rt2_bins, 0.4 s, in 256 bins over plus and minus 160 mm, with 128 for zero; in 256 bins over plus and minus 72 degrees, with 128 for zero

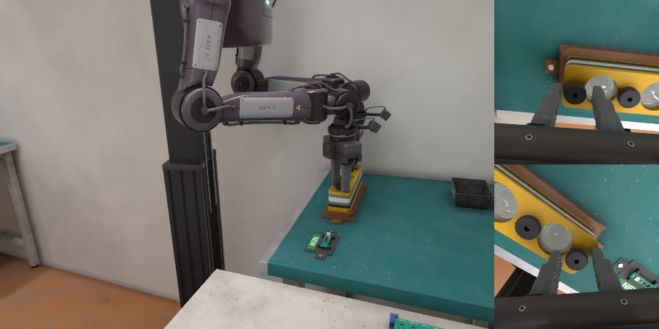R 318 -72 91, 0 0 -100, 48 -88 0, 36. L 360 128 91, 0 0 -100, -20 -98 0, 36. Base. Camera 278 -992 446, -21 93 -31, 98 20 -5

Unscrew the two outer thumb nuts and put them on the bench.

0 128 128 128 128 128 41 172 128 129 128 128 128 42 171 128 128 128
